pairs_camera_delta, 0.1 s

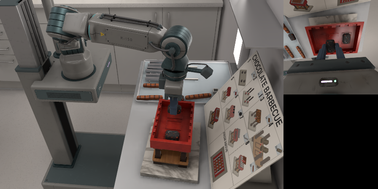R 100 38 846, 5 77 64, -19 64 -75, 28. Base. Camera 1637, -5 -77 -63

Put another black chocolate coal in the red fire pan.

position x=-1 y=+18 z=-3 rotation rx=-0.3 ry=+0.2 rz=+0.2 grip=-10 | base forward=+0 left=+0 turn_left=+0.0
